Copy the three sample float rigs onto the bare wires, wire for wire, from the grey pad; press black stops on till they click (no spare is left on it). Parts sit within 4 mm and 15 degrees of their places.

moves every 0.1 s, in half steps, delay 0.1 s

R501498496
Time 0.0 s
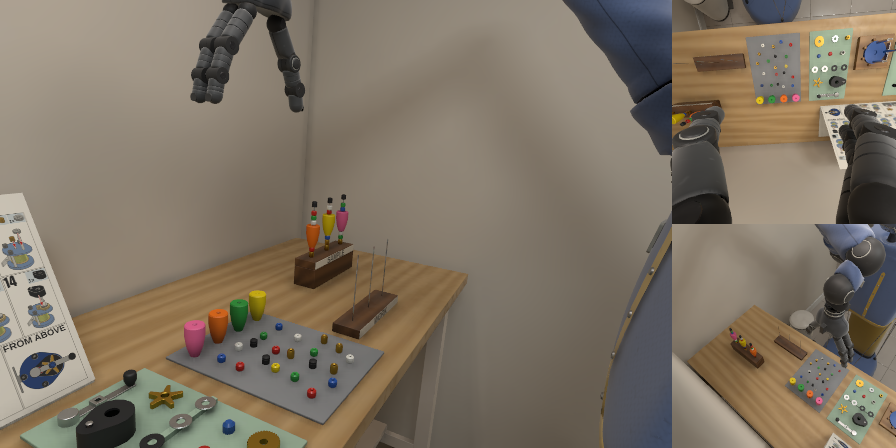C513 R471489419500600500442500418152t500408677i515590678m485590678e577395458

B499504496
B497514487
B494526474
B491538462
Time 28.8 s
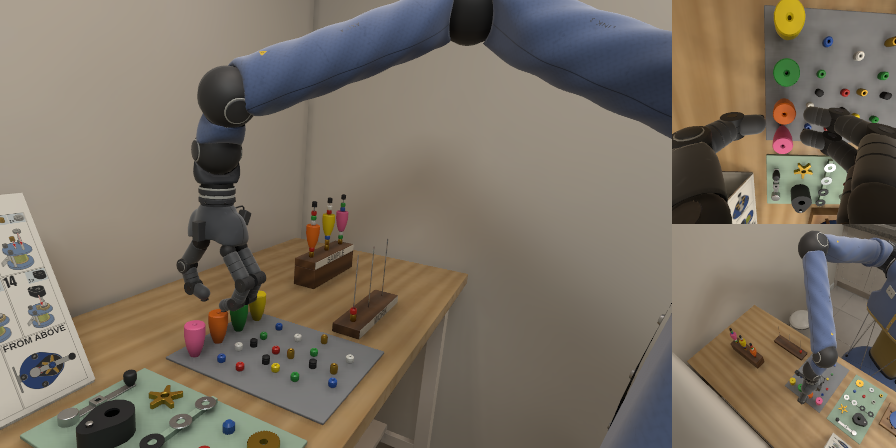C513 R454578429501600500588499453042t500467659i515532660m485531660e554446444

hold
R500508500e496506499
R502522500
R502528500
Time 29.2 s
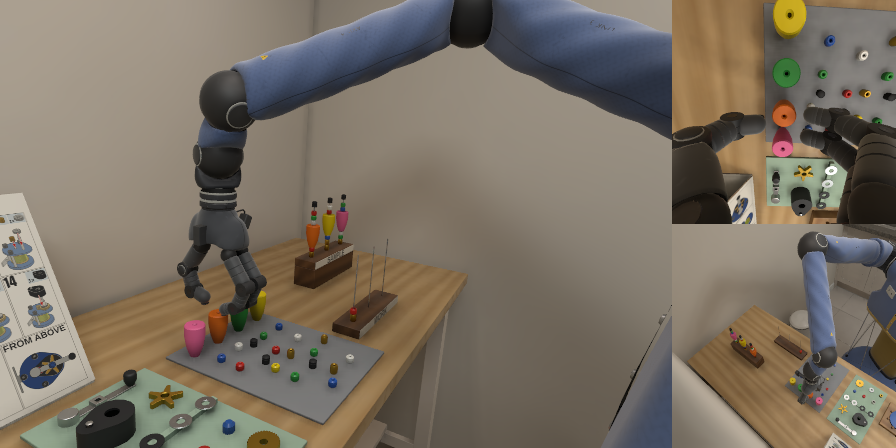C513 R455579429500600500588500453042t500467659i515532660m485531660e554447444

R500528500
R498522498
R501514496
R501506496
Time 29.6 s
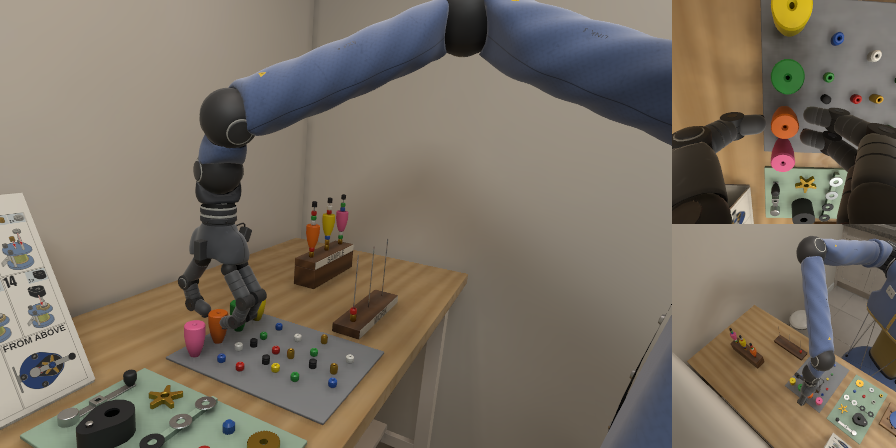C513 R455586430500600500588500453042t500467659i515532660m485531660e552451445

hold
hold
hold
Rt500506499i500495500m500495500
hold
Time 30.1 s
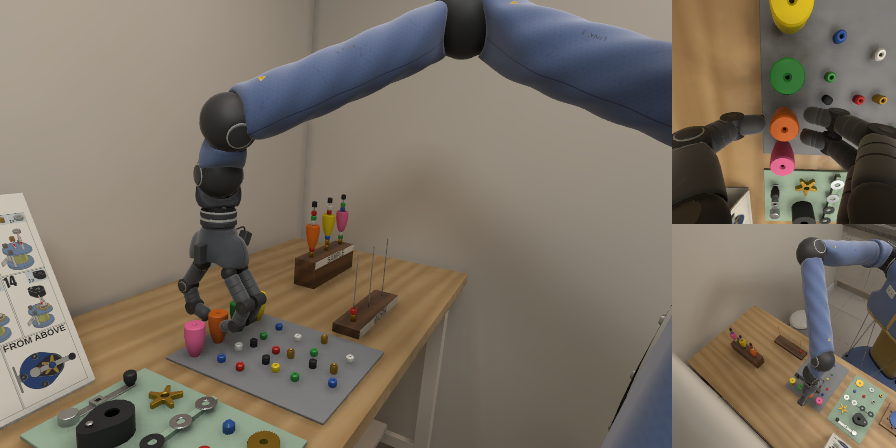C513 R455587429500600500588500453042t500467659i515532660m485531660e552451446

Rt500505500i500495500m500495500
Rt500503500i500495500m500495500
Ri500495500m500495500
Rt500502500i500495500m500495500
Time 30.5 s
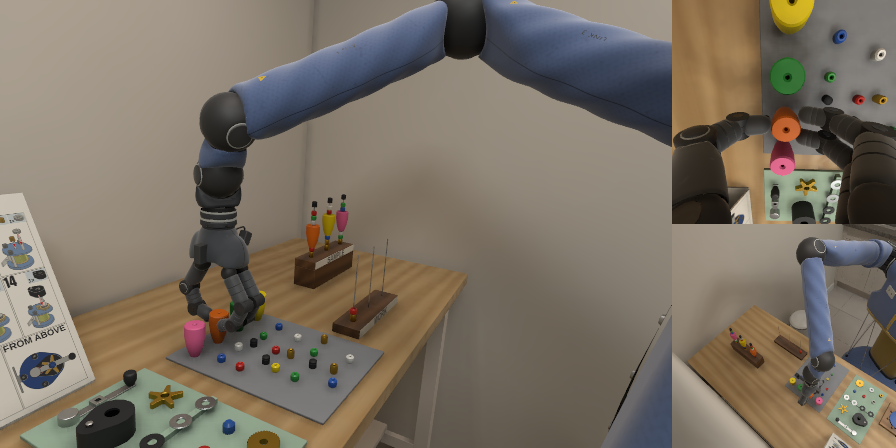C513 R455587429500600500588500453029t500473659i515525660m485525660e552451446

Rt500498500i500495500m500499500
Rt500499500i500501500
Rt500501499i500501500m500499500
R500498498
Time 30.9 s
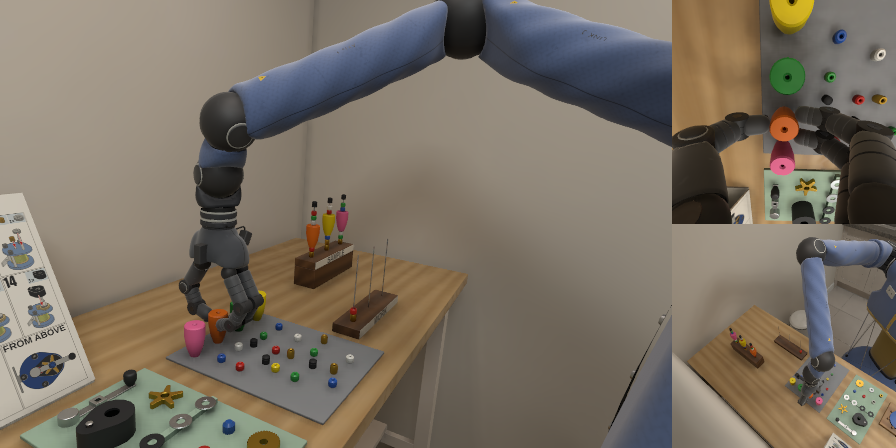C513 R455587429500600500588500453028t500472659i515523660m485523660e552451446

R500492498t500503499i500498499m500498499
R500482498
R500466498
R500448498i500498500
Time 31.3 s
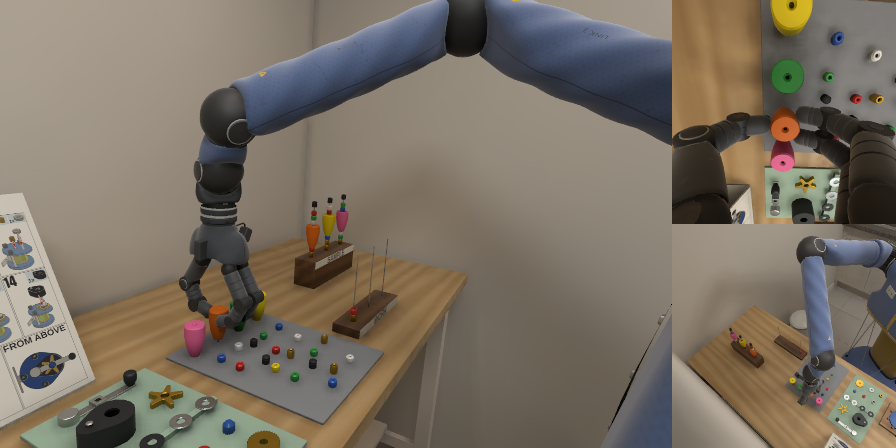C513 R455584430500600500588500453026t500474658i515523660m485522660e553450446

R508428499
R521412505e533446495
R539408512e548440502
R556412519e563442512
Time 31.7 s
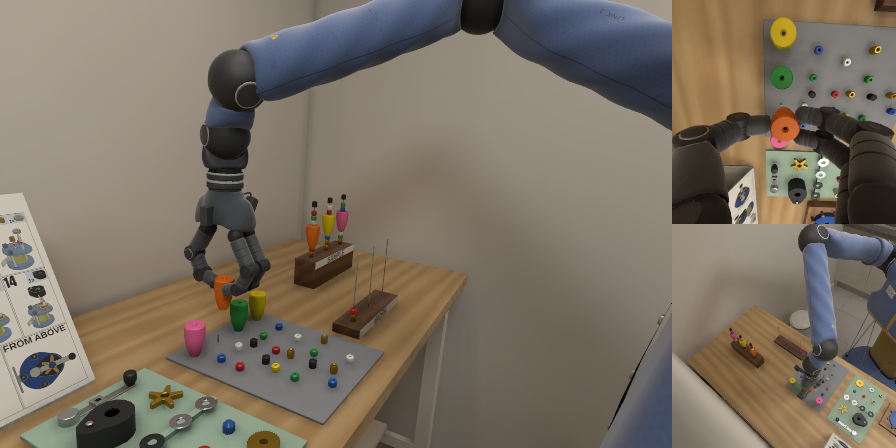C513 R458568431500600500588500453026t500474658i515522660m485522660e558441445

R569422523e572450519
R577432528e577454522
R582440529e583460523
R586446530e585464524
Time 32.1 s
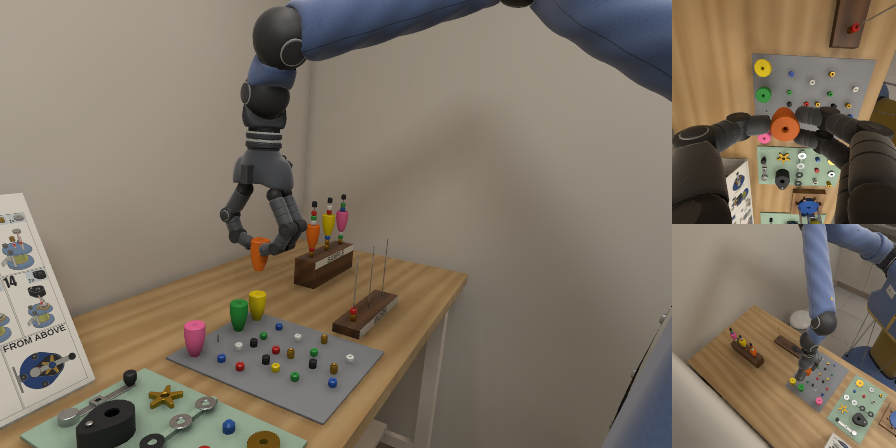C513 R473552436499600501588501453026t500474658i515522660m485522660e575428448

R590452531e588468522
R592458531e590470520
R594464531e590476520
R594466533e592480519
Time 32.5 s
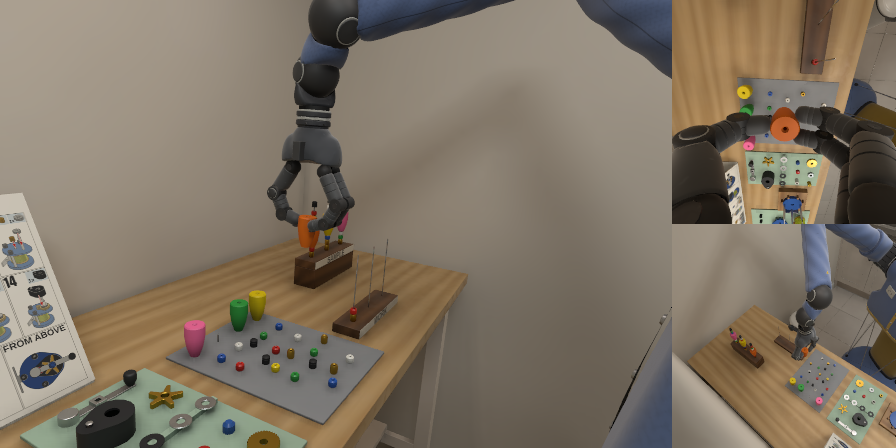C513 R493543443499600500588501453026t500474658i515522660m485522660e595420453

R592474533e588486518
R584482530e580492517
R563494522e559498513
R537508512
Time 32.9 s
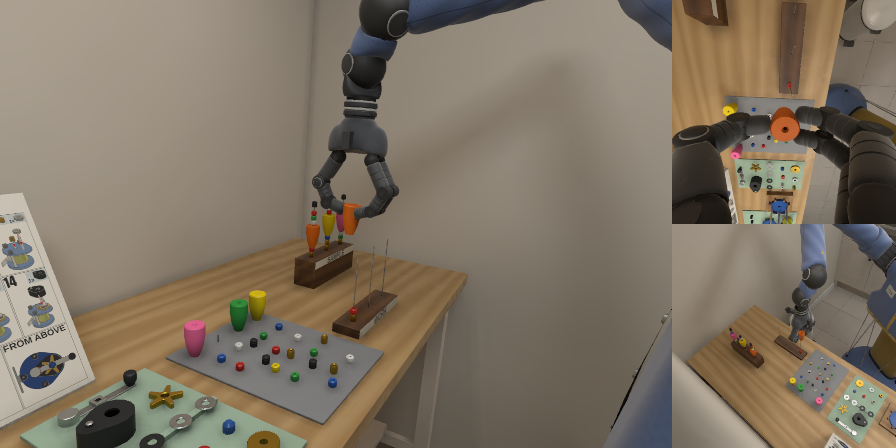C513 R513538450499600500588501453026t500474658i515522660m485522660e616416457

R516514503
hold
hold
hold
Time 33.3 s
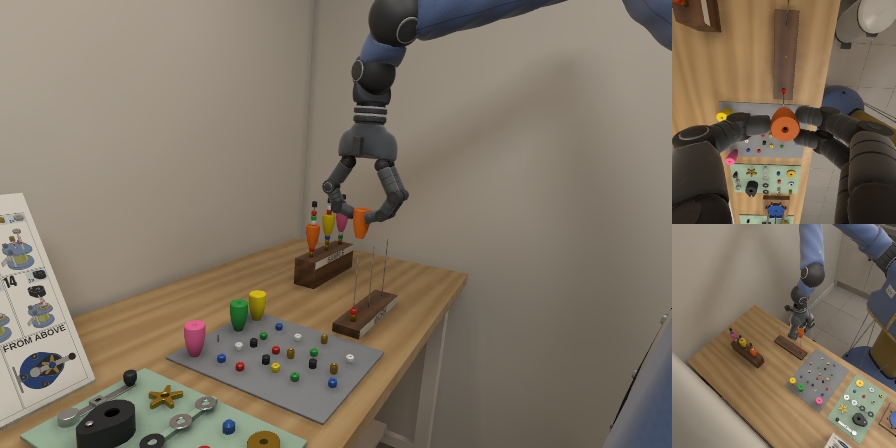C513 R516540452500600500588500453026t500474658i515522660m485522660e620417458

R498516498
R498534498
R498538498
R498532498
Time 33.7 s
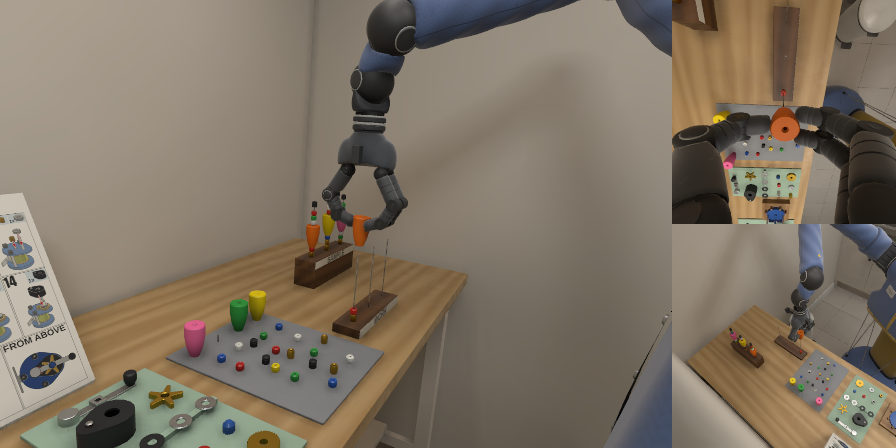C513 R516545452500600500588500453026t500474658i515522660m485522660e619419460

R499524496
R499518496
R499522496e494514509
R501536496e490520513
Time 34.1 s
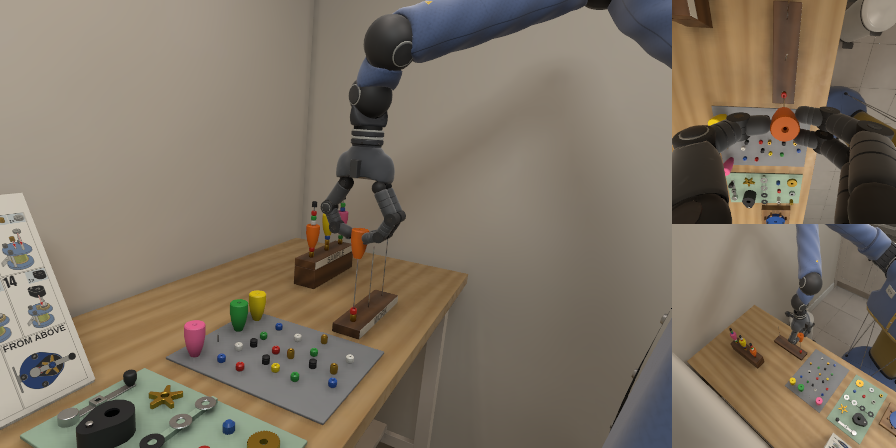C513 R516551452500600500588500453026t500474658i515522660m485522660e617423462

R500556498e485532520
R500574498e480544527
R498580498e478550527
R499572496e480546525
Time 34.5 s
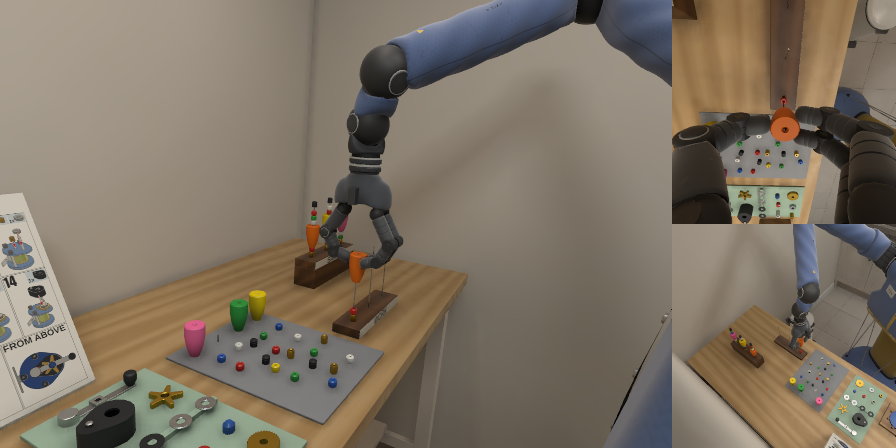C513 R516565452501600500588499453026t500474658i515522660m485522660e613428465

R501552496e487536518
R501532496e492524513
R501516496
hold
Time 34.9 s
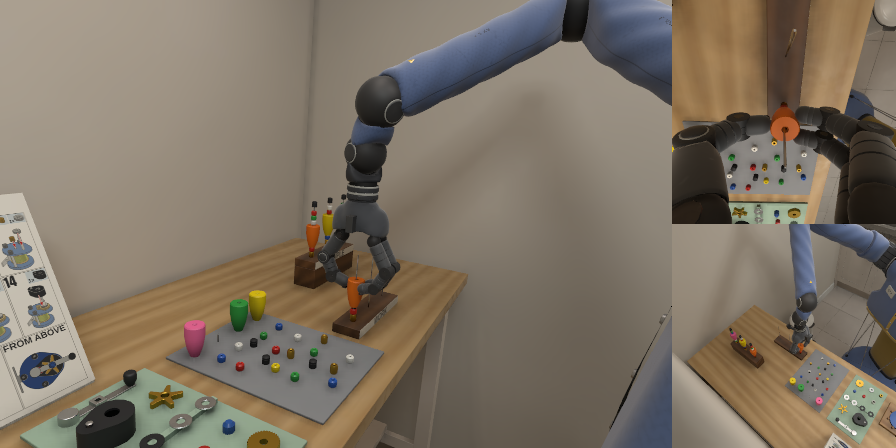C513 R516575452500600500588500453026t500474658i515522660m485522660e609436469

hold
hold
Rt500501500m500499500
Rt500499500i500499500m500499500
Rt500498500i500502500m500502500
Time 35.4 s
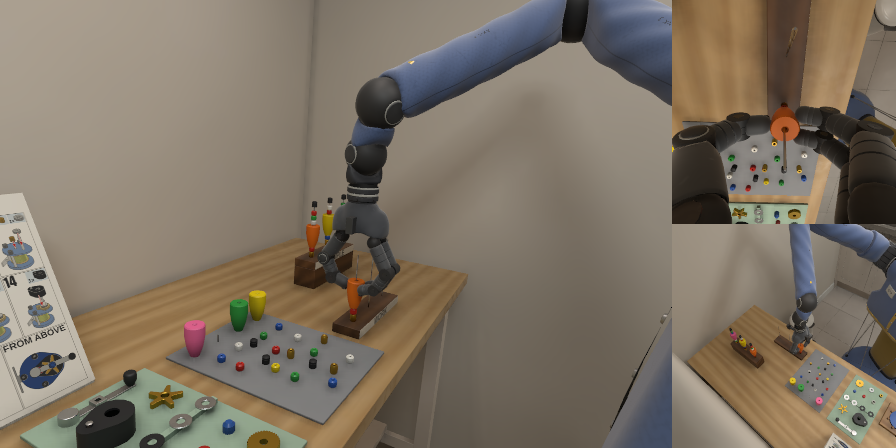C513 R516576452500600500588500453026t500473659i515522660m485522660e609436469

Rt500497500i500503500m500503500
Rt500496500i500505500m500505500
Ri500506500m500506500
hold
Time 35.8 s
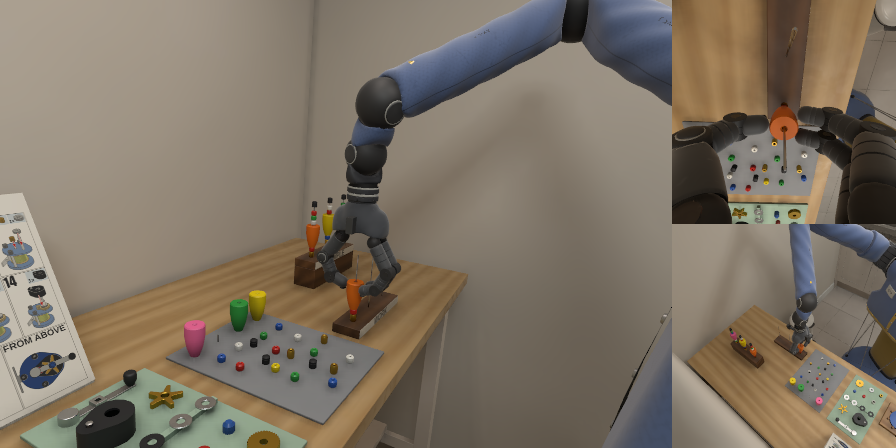C513 R516576452500600500588500453034t500470659i515526660m485526660e609436469

hold
hold
Rt500501500
R500486498
R500468498
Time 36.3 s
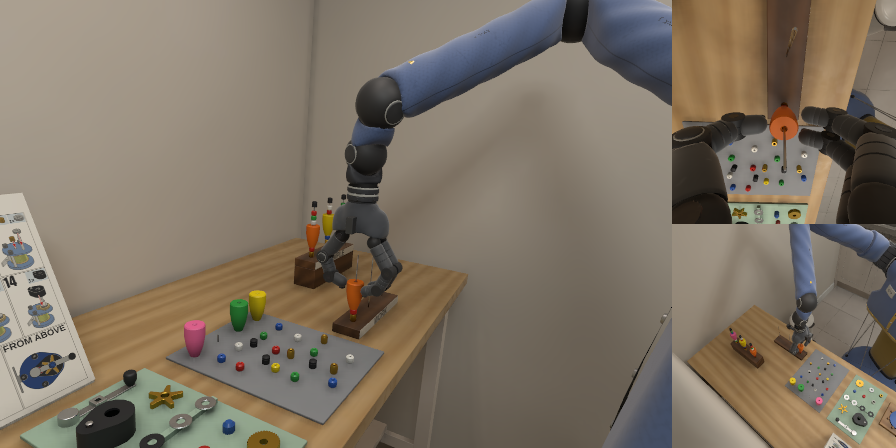C513 R516576452500600500588500453038t500469659i515529660m485529660e609436469

R499454496
R499450496
R500448498
R498448498e514472486
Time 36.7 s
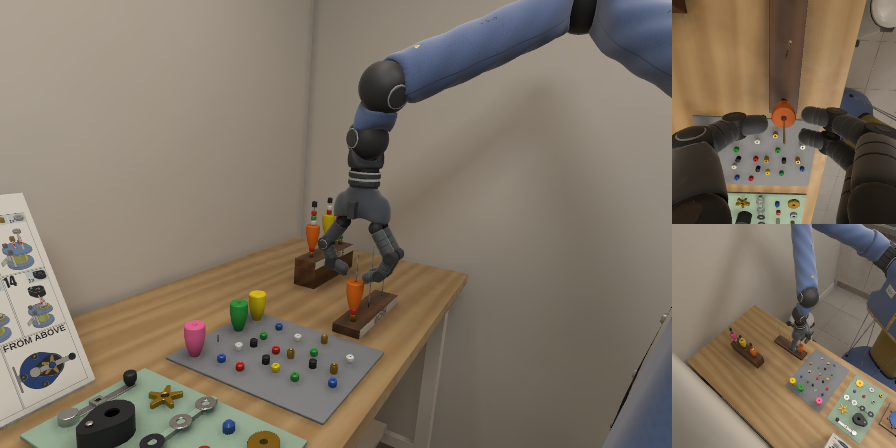C513 R516567452500600500588500453037t500469659i515530660m485529660e612432467

R498448498e513472484
R498448498e512474486
R489454492500494500500
R475468482500484500500
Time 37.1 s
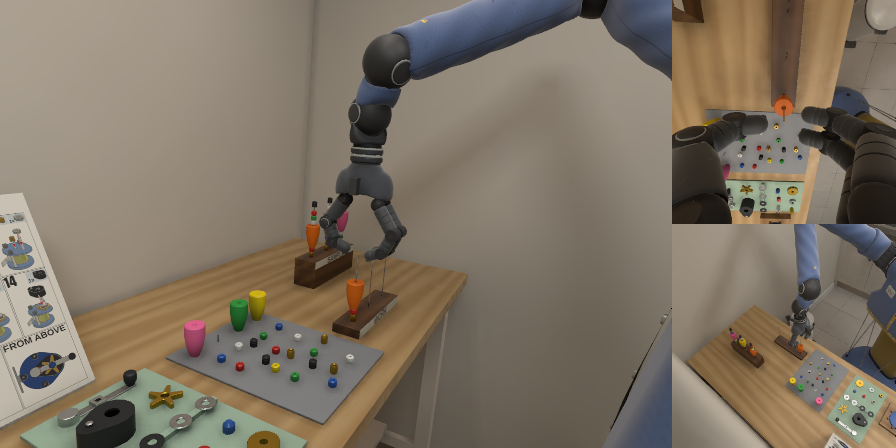C513 R516556452500600500588500453037t500469659i515530660m485529660e615425464

R463484476500476500500
R456494473500468500500
R456500471500464500500
R458506471500464500500
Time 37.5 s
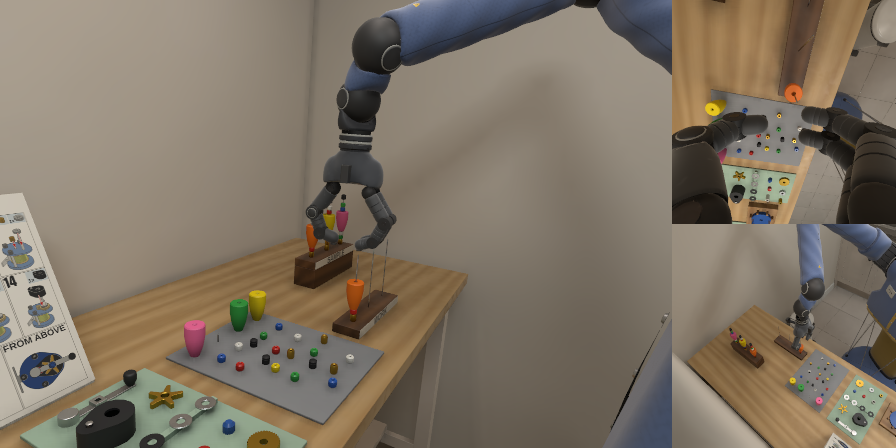C513 R509552448500600500595500469037t500469659i515530660m485529660e609422460

R460512471500464500500e452500482
R462516474500464500500e452502482
R462520474500464502500e456508487
R465526476500464502500
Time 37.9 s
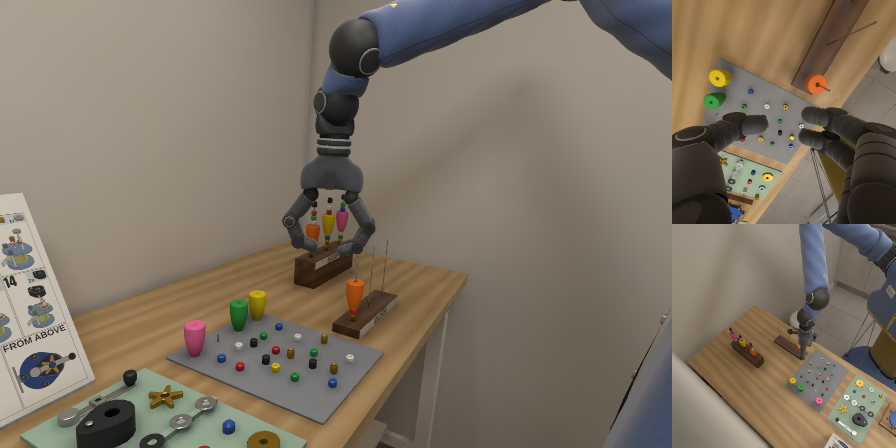C513 R500555442501600500600499496037t500469659i515530660m485529660e598422456

R469532479500464502500
R473536481500464500500
R476540484500464500500
R480542485502464502500
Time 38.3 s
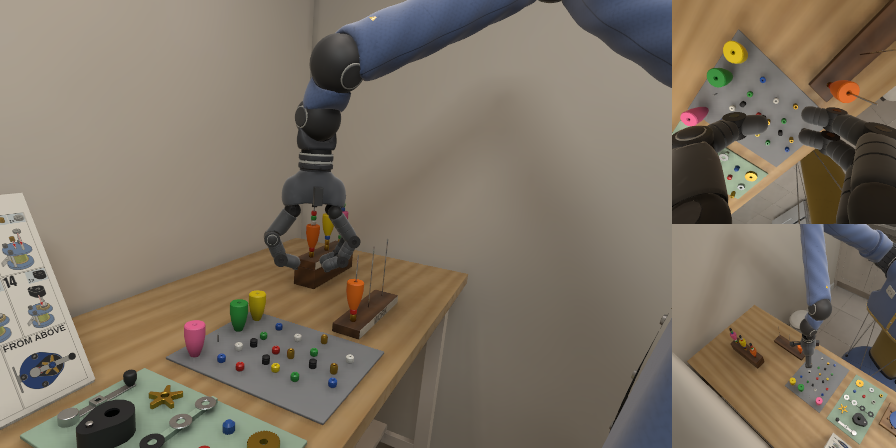C513 R493562438501600500597499524037t500469659i515530660m485529660e589424453

R488544488502464502500
R493546491500464502500
R495544493500468500500
R496536497500476500500e478516501
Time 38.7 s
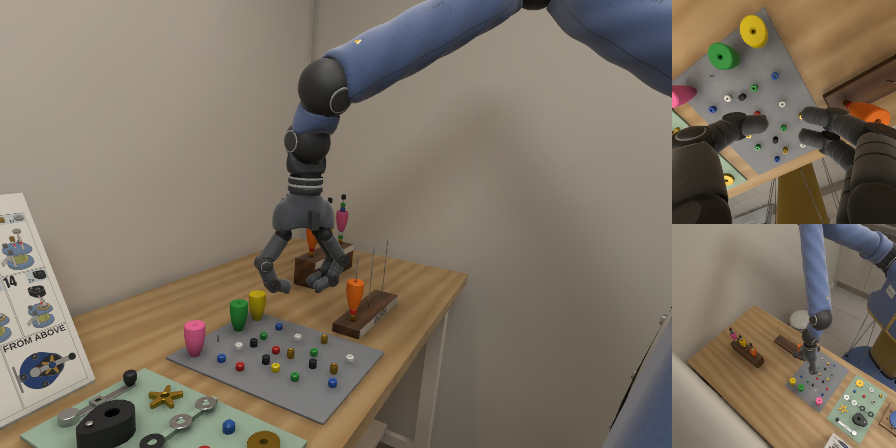C513 R490573436500600500587500549037t500469659i515530660m485529660e582428453

R498524498500486500500e486510500
R501508496
hold
hold
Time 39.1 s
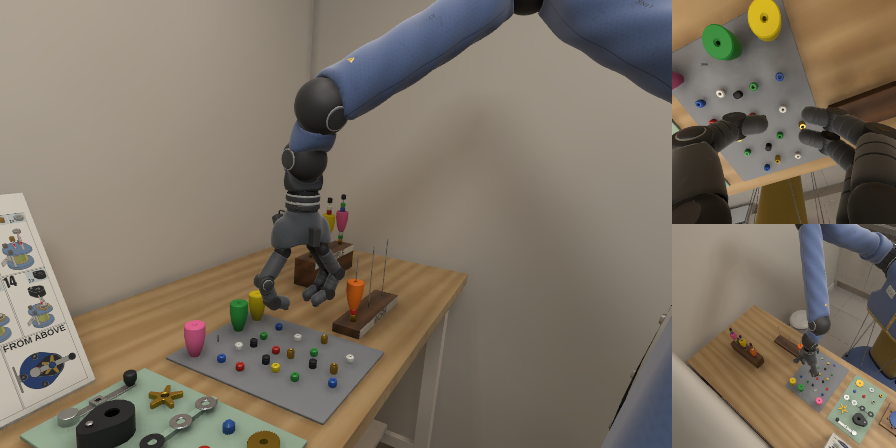C513 R489579436501600500580500560037t500469659i515530660m485529660e579430452

hold
R498508500t500508500i500491500m500492500
R498518500t500512500i500488500m500488500
R498524498t500501500i500500499m500499500
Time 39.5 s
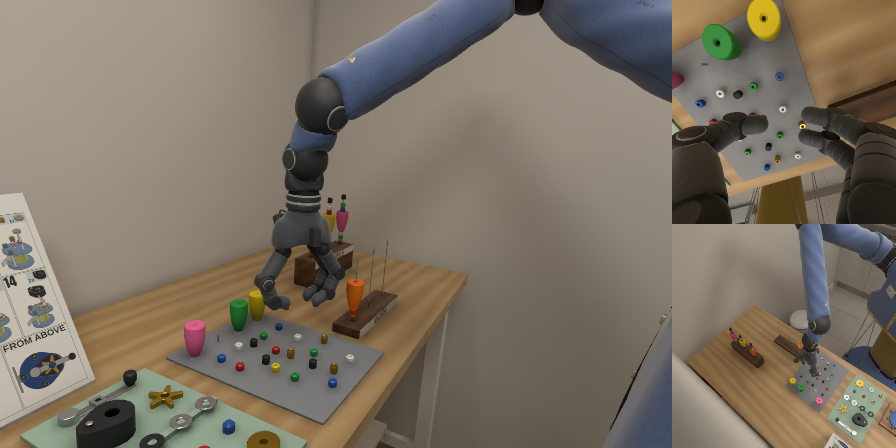C513 R489579436500600500580500559034t500471659i515528660m485528660e579431453

R498526498t500499499i500500499m500500499
R500528498t500499500i500496500m500496500
R500528498t500503500i500495500m500495500
R498528498t500505500i500495500m500495500
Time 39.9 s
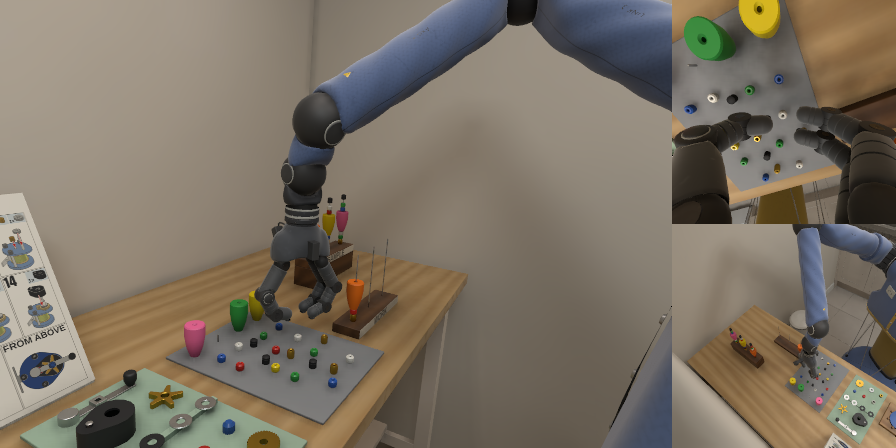C513 R489585436500600500580500559024t500475658i515522660m485522660e577435454

R499528496t500505500m500497500
R501528496t500499500i500499500m500499500e495536519
R501526496t500500499i500499499m500499499e503548531
R500520498t500502500i500499500m500499500e502540525
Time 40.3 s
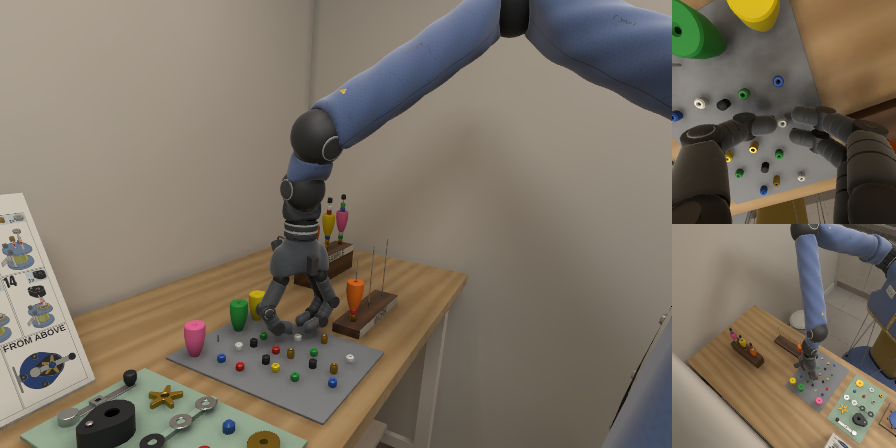C513 R489592436501600500580500559015t500480659i515518660m485518660e575440457

R500512498t500502500m500499500
R498504498t500501500i500499500m500499500
Rt500501500m500500501
hold
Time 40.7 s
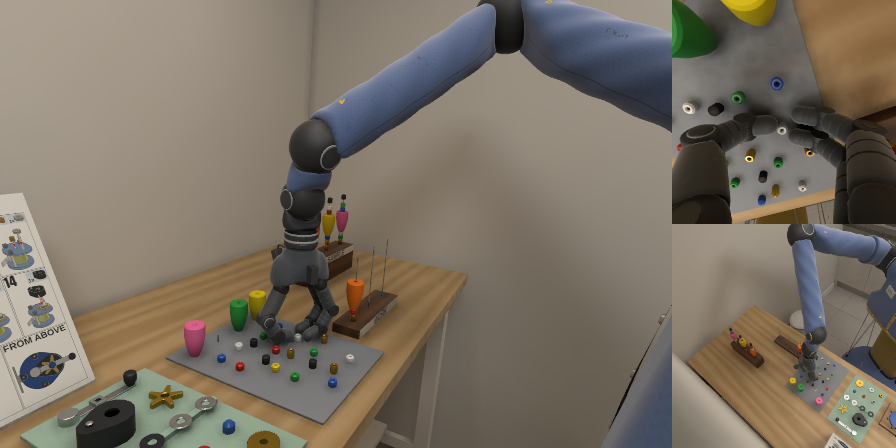C513 R489596436500600500580500559013t500481658i515517660m485517660e575445459

hold
Rt500504500i500497500m500496500
Rt500505500i500496500m500495500
Ri500496501m500495500
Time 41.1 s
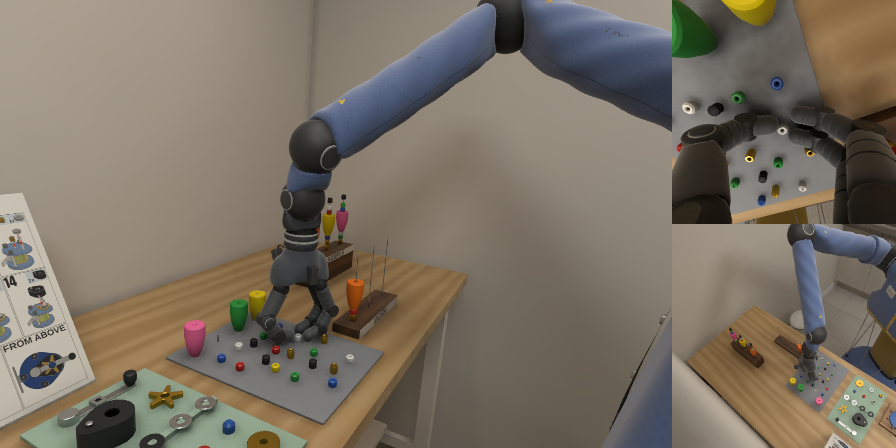C513 R489595436500600500580500559011t500482658i515516659m485516660e575445459

R499498496t500499500i500496500m500500499
Ri500495500m500500499
Ri500495500
Ri500501500
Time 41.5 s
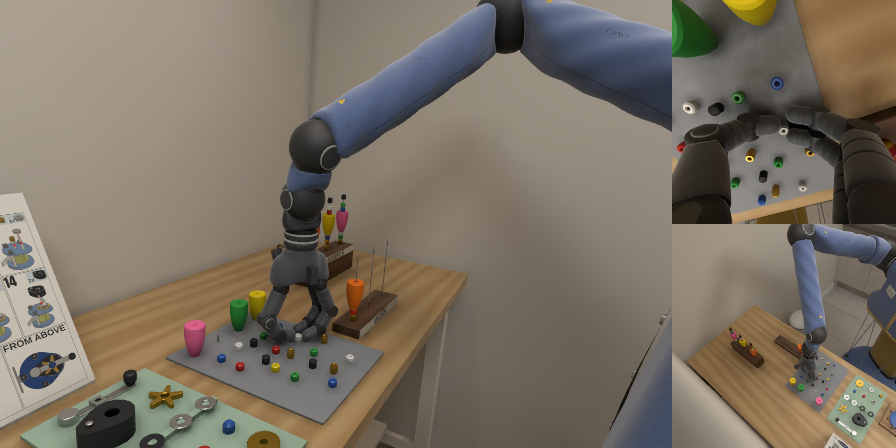C513 R489595436500600500580500559006t500484658i515511660m485514660e575445459

Rt500501500
R500496498i500501500m500499500
R500488498
R498478498
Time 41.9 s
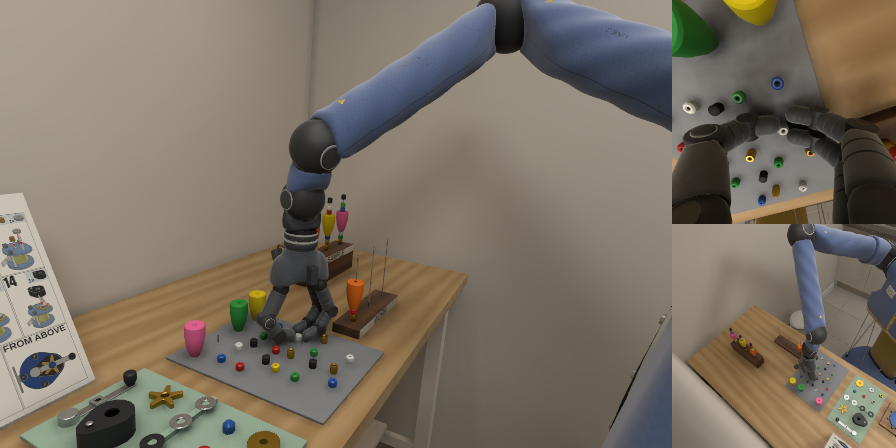C513 R489595436500600500580500559006t500484658i515511660m485514660e575445459

R498464498
R500450498t500501500
R504442501500510500500
R506440501500522500500
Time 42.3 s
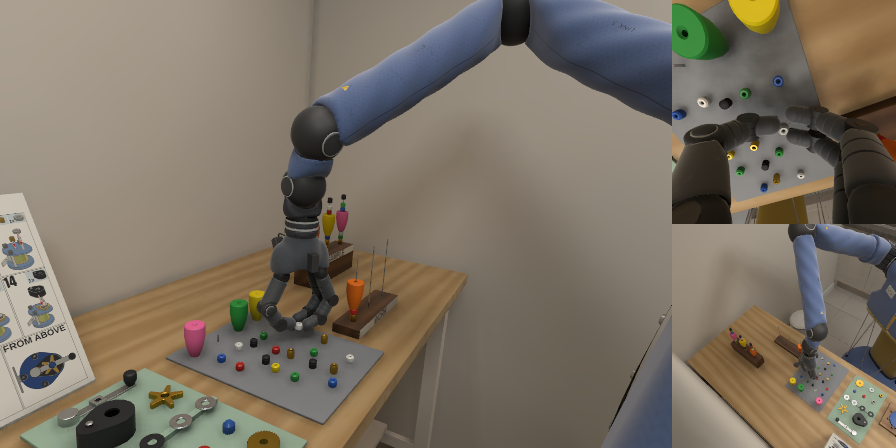C513 R489588436500600500580500559005t500484658i515510660m485514660e578441458

R510438504500530500500
R513440506500534498500e530476501
R517442509500536498500e530476501
R519444509500536500500e536478504
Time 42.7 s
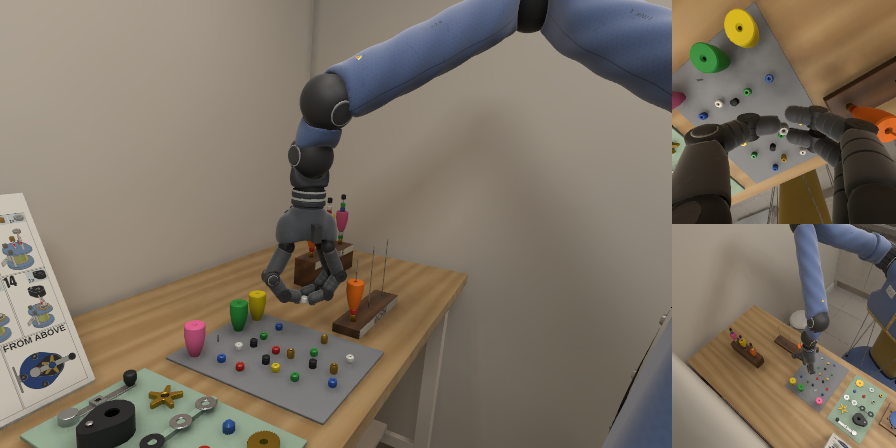C513 R491575438500600500591500541005t500485659i515510660m485514660e585435459

R524448512500536500500e539484508
R526448514500536498500
R530450517500536498500m500498500
R534454517500536498500
